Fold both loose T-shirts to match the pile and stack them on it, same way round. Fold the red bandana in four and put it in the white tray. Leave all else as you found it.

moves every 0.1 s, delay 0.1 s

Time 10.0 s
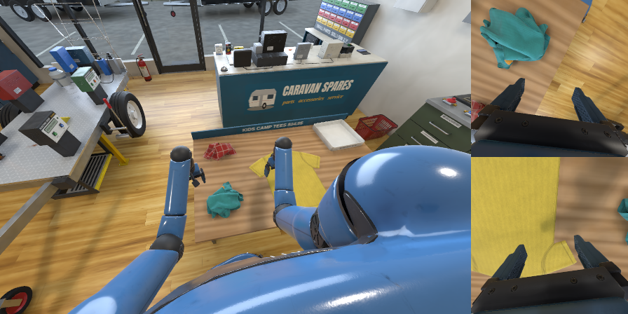C551 R556691377500600500408500461094e547647299 L448674349500600500408500461094e446639272 E476552

hold
B500498500
B499494498
B499489496
B498484495
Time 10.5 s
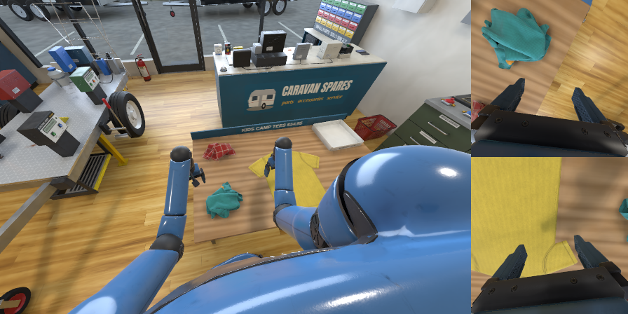C551 R556691377500600500408500461094e547647299 L448674349500600500408500461094e446639272 E476552

B497478494
B496472492
B496467491
B495463489
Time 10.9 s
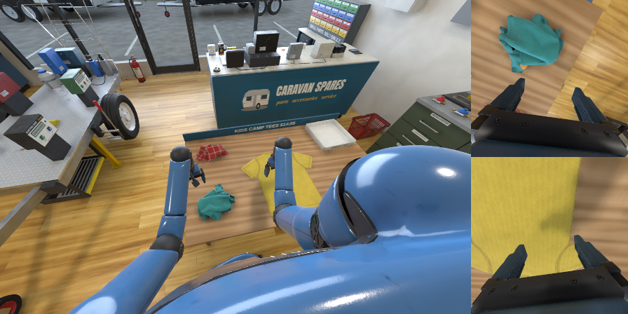C551 R556691377500600500408500461094e546647299 L448674349500600500408500461094e444639272 E476552

B495460488
R501500500 B494456487
B494453486
B493450485
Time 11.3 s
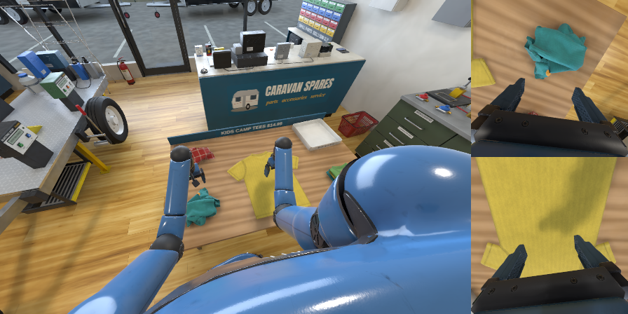C551 R556691377500600500408500461094e545647299 L448674349500600500408500461094e443639271 E476552

B493448485
B493447485
B493446484
B493445484
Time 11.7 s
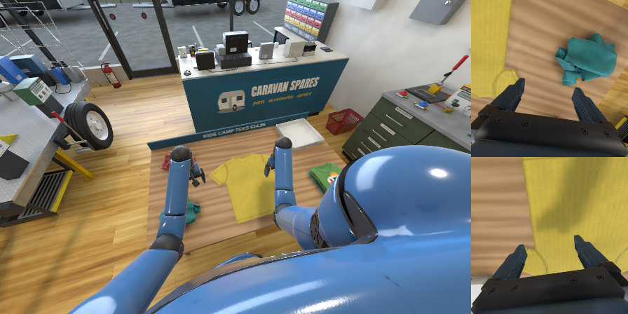C551 R556691377500600500408500461094e544647299 L448674349500600500408500461094e442639271 E476552

B493446484
B493447484
B493448485
B493450486
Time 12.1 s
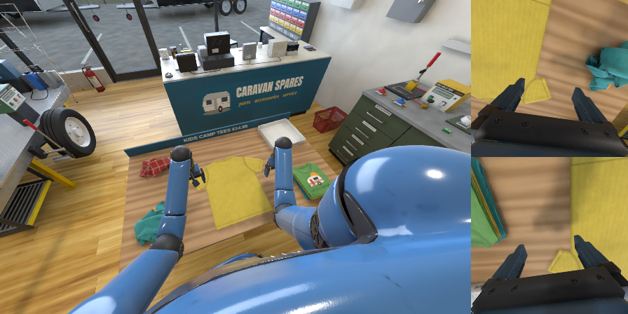C551 R556691377500600500408500461094e544647298 L448674349500600500408500461094e443639271 E476552

B494453486
B494456487
B495460488
B495464489
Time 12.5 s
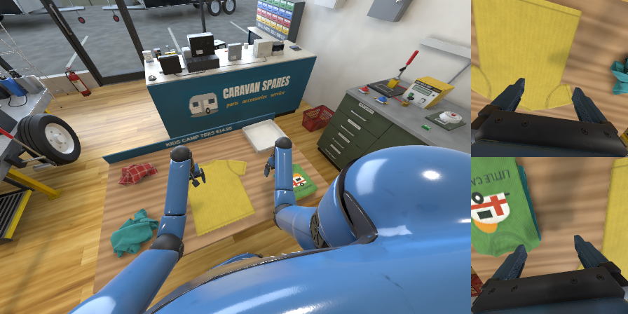C551 R555691377500600500408500461094e544647299 L448674349500600500408500461094e443639271 E476552

B496468490
B497473492
B497478494
B498483495
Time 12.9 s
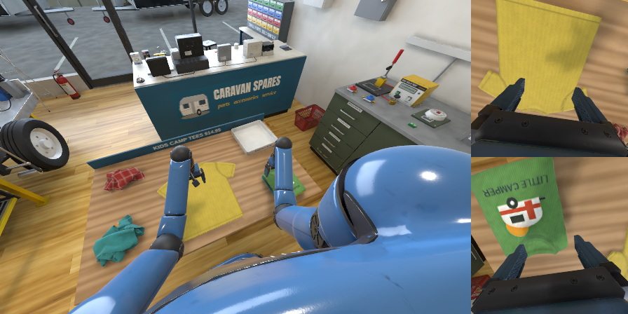C551 R555691377500600500408500461094e545647299 L447674349500600500408500461094e444639272 E476552

B499488496
hold
hold
hold
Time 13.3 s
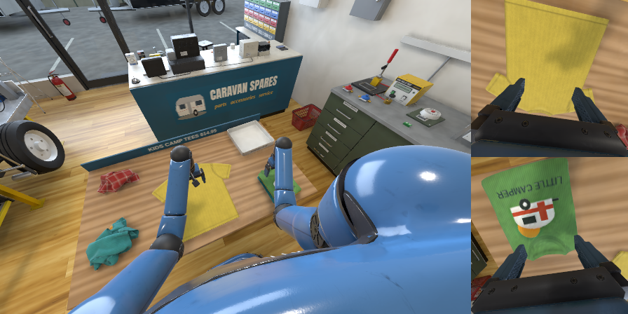C551 R555691377500600500408500461094e546647299 L448674349500600500408500461094e445639272 E476552

hold
hold
hold
hold
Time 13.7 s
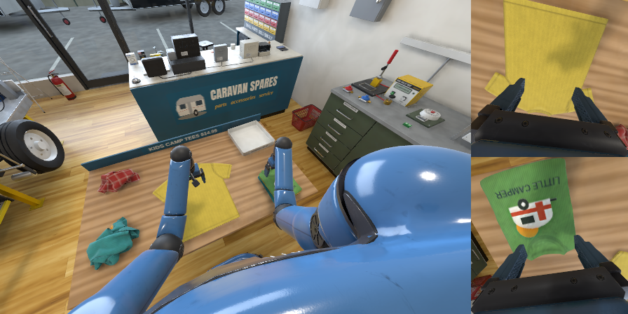C551 R556691377500600500408500461094e547647299 L448674349500600500408500461094e446639273 E476552

hold
hold
hold
E509504
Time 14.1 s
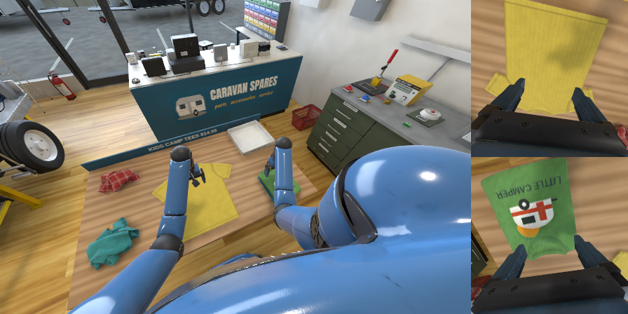C551 R556691377500600500408500461094e547647299 L448674349500600500408500461094e446639273 E476552

E529514
E550524
E555526
E540519
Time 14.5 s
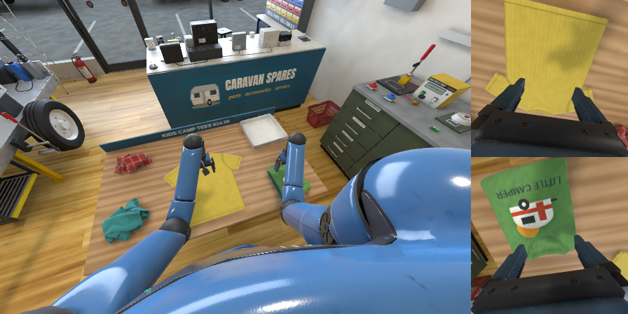C555 R574690370500600500404500473094e555646293 L463673356500600500404500473094e451638280 E484555

hold
hold
hold
hold
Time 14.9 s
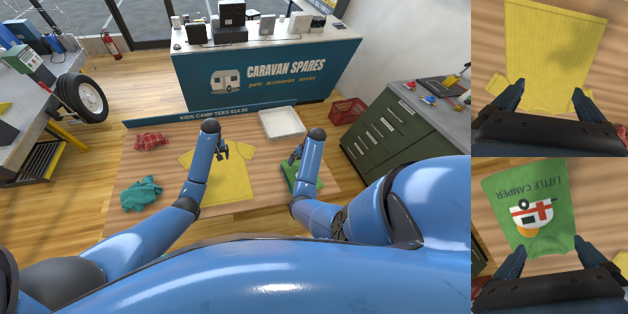C558 R588689362500600500401500483094e561645288 L476672359500600500401500483094e456637286 E490558

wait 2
B500500499
B500503494
B500509484
B501516473
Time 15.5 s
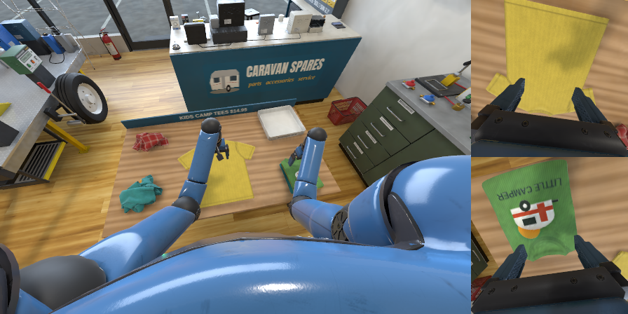C558 R588689362500600500401500483094e561645288 L476672359500600500401500483094e456637285 E490558

B501522462
B502528452
B502533444
B503537436
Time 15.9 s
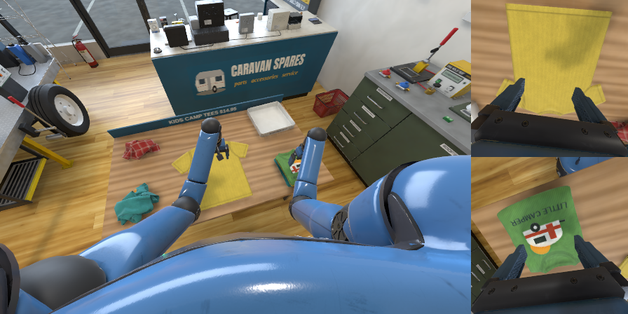C558 R588689362500600500401500483094e561645290 L476672360500600500401500483094e457637285 E490558

B503540430
B504543426
B504544423
B505544422
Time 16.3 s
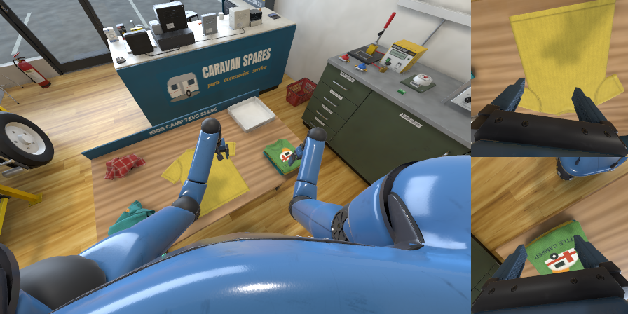C558 R588689362500600500401500483094e561645290 L476672360500600500401500483094e457637285 E490558

B504543424
B504542427
B503540431
B503536437
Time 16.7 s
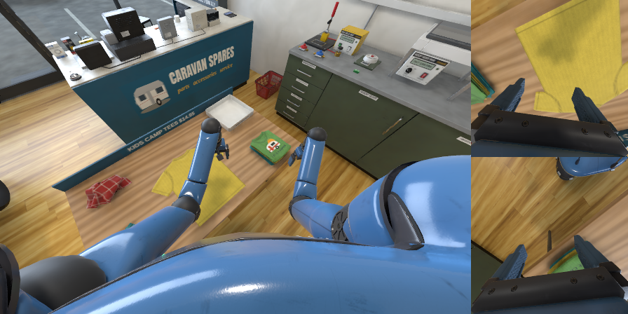C558 R588689362500600500401500483094e562645290 L476672360500600500401500483094e457637285 E490558

B502531445
B502526454
B501521463
B501515474
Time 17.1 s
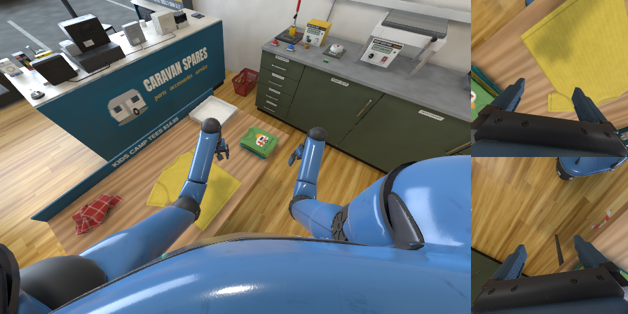C558 R588689362500600500401500483094e562645289 L476672360500600500401500483094e457637286 E490558

B500508486
hold
hold
hold
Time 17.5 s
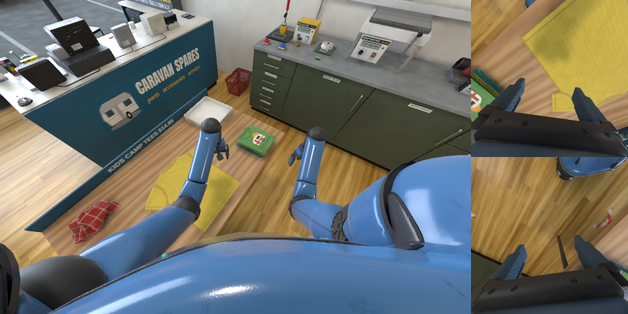C558 R588689362500600500401500483094e561645288 L476672359500600500401500483094e457637286 E490558

hold
hold
hold
E507501
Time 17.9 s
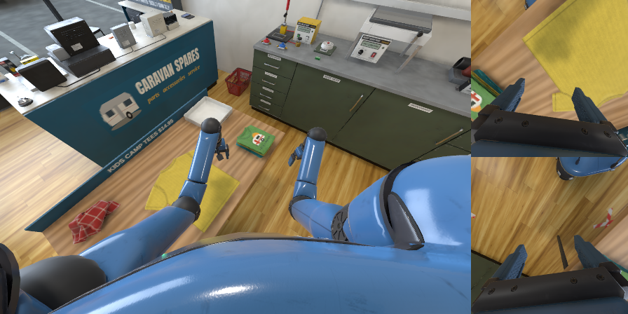C558 R588689362500600500401500483094e561645288 L476672359500600500401500483094e456637286 E490558

E529505
E559509
E583513
E587514
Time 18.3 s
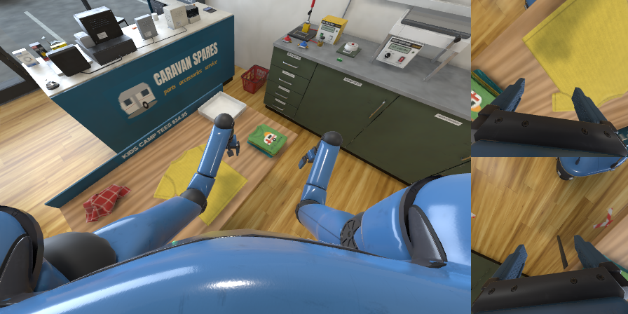C559 R606689348500600500400500498094e568645278 L495672362500600500400500498094e464637292 E499559

E567511
hold
hold
hold
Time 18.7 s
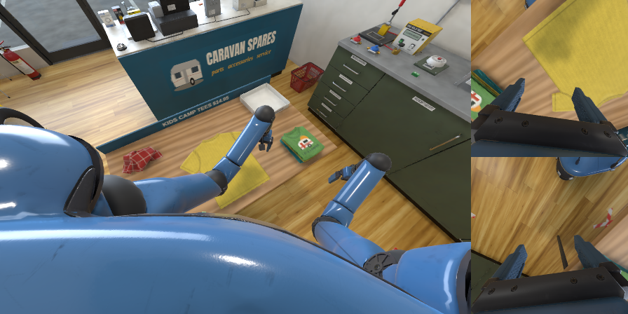C562 R632688315500600500403500526094e577644259 L529671359500600500403500526094e481637300 E514562

hold
hold
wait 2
B500500505
B500500519
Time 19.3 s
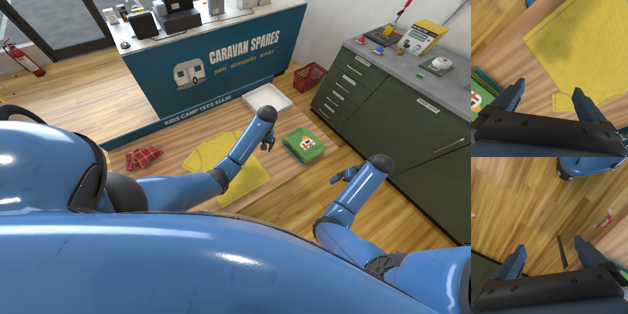C562 R632688314500600500404500527094e577644258 L530671359500600500404500527094e481637300 E515562

B500500536
B500500549
B500500552
B500500545
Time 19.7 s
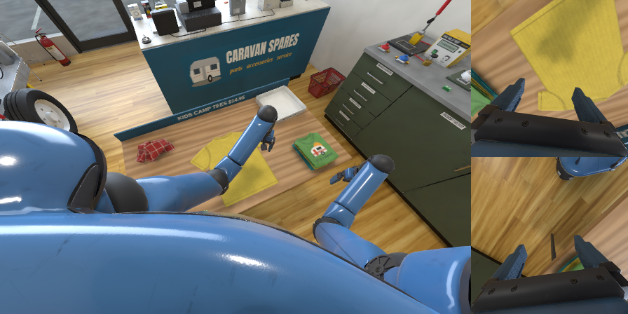C562 R632688314500600500404500527094e577644257 L530671359500600500404500527094e482637301 E515562

B500500530
B500500513
hold
hold
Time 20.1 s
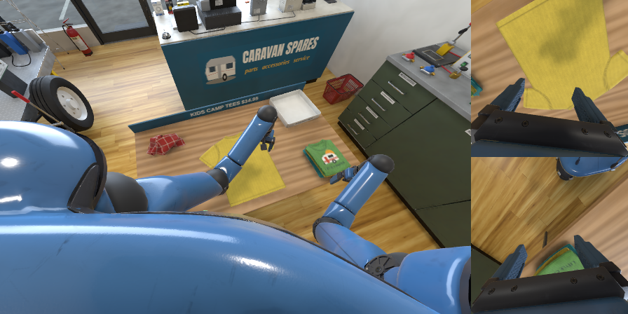C562 R633688314500600500404500527094e578644258 L531671359500600500404500527094e482637300 E515562

hold
hold
hold
hold
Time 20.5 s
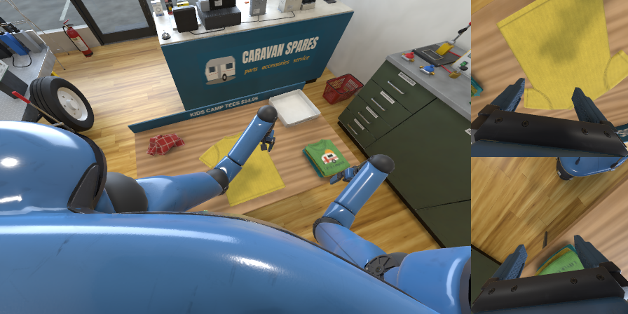C562 R632688314500600500404500527094e577644258 L530671359500600500404500527094e481637300 E515562

hold
hold
R494500499500499500500 L497501500
R486500500 L492502500501499500500
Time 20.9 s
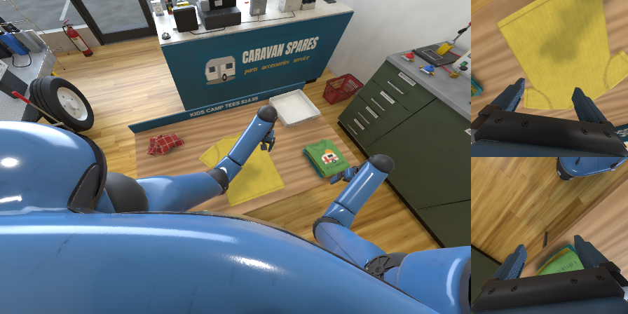C562 R632688314500600500404500526094e577644258 L530671359500600500404500527094e481637301 E515562

R478500500500498500500 L488504500502497500500
R471500499500496500493 L484505501502496500493
R463500498500495500500 L480506501502496500500
R458500498500495500500 L477507501503496500500
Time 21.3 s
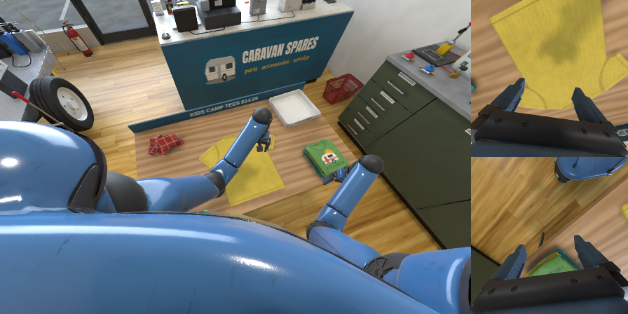C562 R622688314500600500402500522094e572646255 L525673359500600502403499522094e478639298 E515562

R456501499500495500500 L476508501503496500500
R456501499500495501490 L476508501503495500492
R455501499500495501500 L476508501503495500500
R455501498500495501500 L476508501503495500500
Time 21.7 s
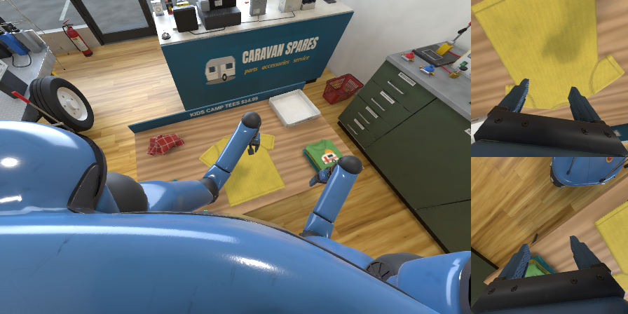C562 R602689313500600500401500514079e563649248 L514677360500600507401499515079e472642294 E515562

R456501498500494501500 L476508501504495500500
R456501498500494500492 L476508501504495500492
R455501498500495500500 L477508501503495500500
R455502498500495501496 L476508501503495500496
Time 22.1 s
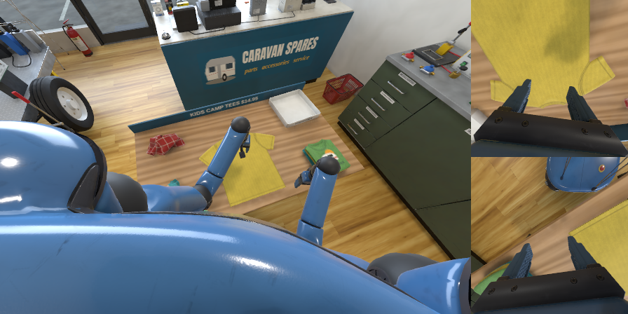C562 R582689313501600500400501506071e556650241 L504680360500599512400499508071e465646288 E515562

R456502498500494501500 L476508502504494500500
R456502498500494501495 L476509501504494500495
R456502498500494501500 L476509501503495500500
R455502497500493501495 L476508501504495500495
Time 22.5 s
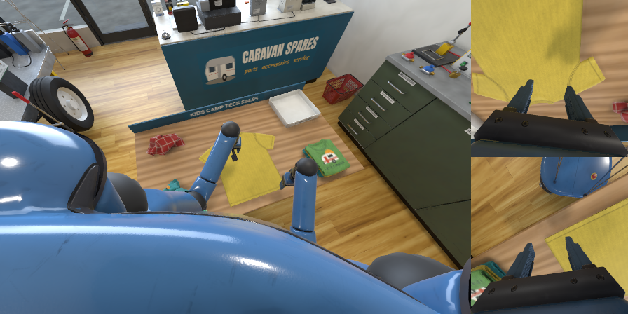C562 R563690312501600500400501497062e554650235 L493684361499599517400499499062e460648283 E515562

R455503497500493501500 L476508501504494500500
R456503497500493501500 L476509501504493500500
R456504496500494501500 L476509502504494500500
R456504496500495501494 L475510501503495500494
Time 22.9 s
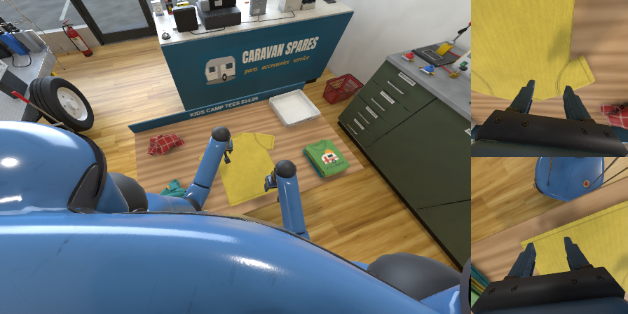C562 R543691311501600500401501487057e554650234 L482688362497597523401500490057e456649277 E515562

R456505495500495501500 L476510500501495500500
R456506494500495501500 L476510499500495500500
R456508493500496501500 L476511500501495500500
R457509492500496501493 L476512499501494500493
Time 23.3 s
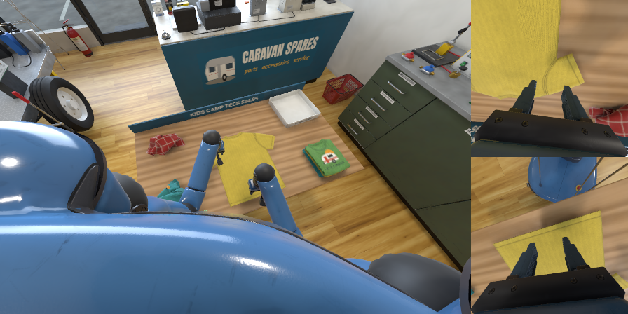C562 R524694308500600500402500479051e554650235 L472693362496597524402500482051e453650273 E515562

R458510490500495501500 L476512499501493501500
R459511490500494501500 L477512500500493501500
R464511490500495501500 L480511499500494500500
R471510491500496501496 L484510499501495500496
